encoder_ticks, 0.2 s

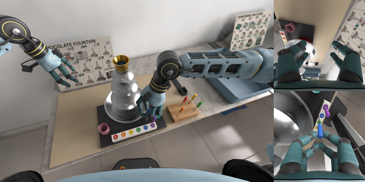R joints 97 42 -98 124 -74 72 42, 321 -48 220, -20 25 -95, -80 -60 1, 7, tips 19 -9 130, 19 14 130, -19 4 130, -19 -6 130. L joints 82 68 -70 104 -83 90 61, 483 280 279, 11 -23 -97, 91 42 0, 65, tips 18 40 131, 19 -41 131, -19 -40 131, -19 40 131. Torso joints 727. Base. Head -3 54. Camera 127 -2 638, 59 -3 -81, -5 -100 0
3148,2529,935,3464,1210,2868,2529,7,19,-9,130,19,14,130,-19,4,130,-19,-6,130,2981,2819,1247,3229,1106,3066,2744,65,18,40,131,19,-41,131,-19,-40,131,-19,40,131,727,0,0,2048,2018,2661

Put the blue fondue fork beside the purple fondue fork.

3145,2492,926,3484,1214,2864,2497,0,19,2,125,19,-4,123,-19,-14,120,-19,11,121,2983,2818,1248,3228,1107,3068,2744,65,18,40,131,19,-41,131,-19,-40,131,-19,40,131,726,0,0,2048,2016,2661
